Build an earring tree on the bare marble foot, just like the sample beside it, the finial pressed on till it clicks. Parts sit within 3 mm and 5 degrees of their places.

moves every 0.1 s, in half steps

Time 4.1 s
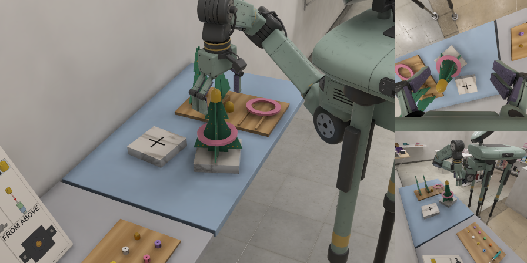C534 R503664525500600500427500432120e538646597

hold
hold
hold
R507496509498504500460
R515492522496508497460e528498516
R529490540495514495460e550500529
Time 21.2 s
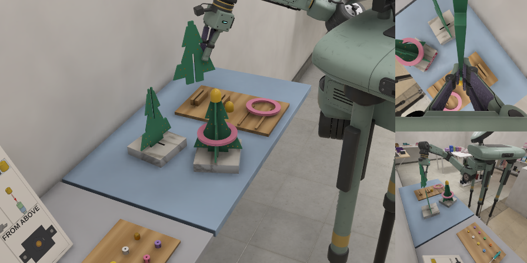C534 R493667601461591485464499593004e600648610

R448456426498556500500e439482502
R446456424498558502500e424478497
R446458426500556502500e412474494
R446458426500556502500e399472486
R446460426500556500500e388472476
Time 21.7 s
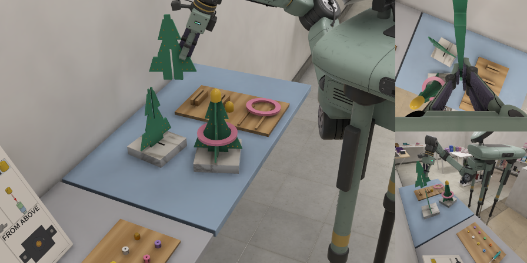C534 R479656581458591507516500599004e578641608

R444462421500554500500e386464462
R446468424500548500500e396464451
R452478427500540502500e412464447
R460490438500530502500e429476456
R474498454500518502500e445494472
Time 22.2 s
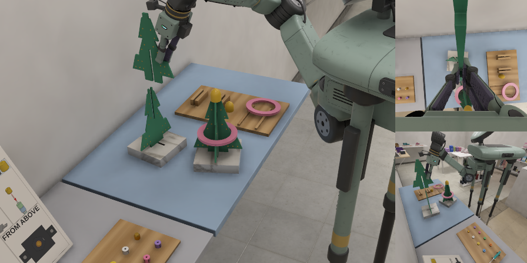C534 R465648561465591523555500584004e551632596

R484504471e463508487
R491504489500502500500e482508496
hold
hold
hold
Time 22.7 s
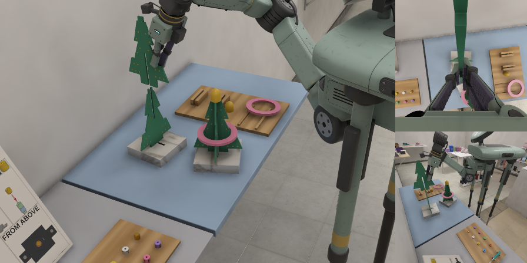C534 R463649557466591525558500582004e546633594

R500504500500498502500
R500508500
R500512500
R500518500
R500528500
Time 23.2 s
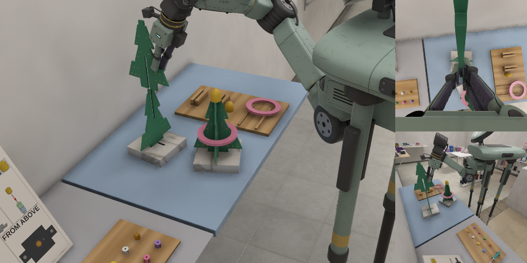C534 R463652557465590524557500582004e547635595

R500540500
R500556500
R502568502
R500570502
R500566500
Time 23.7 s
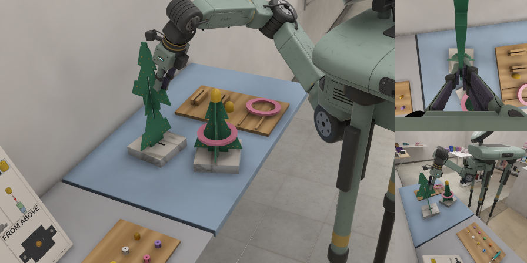C534 R463669557465590524557500582004e548641600

R500552498e498528516
R502538498
R500526500
R500518502
R500516500
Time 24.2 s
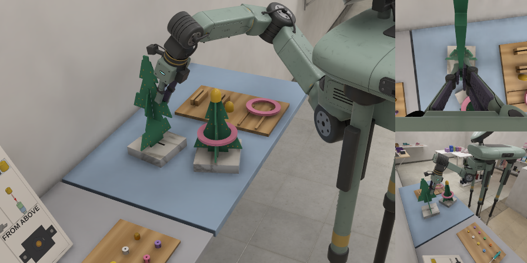C534 R463678557465590524557500582004e548646603

R500514500
R500508500
hold
hold
R500512500
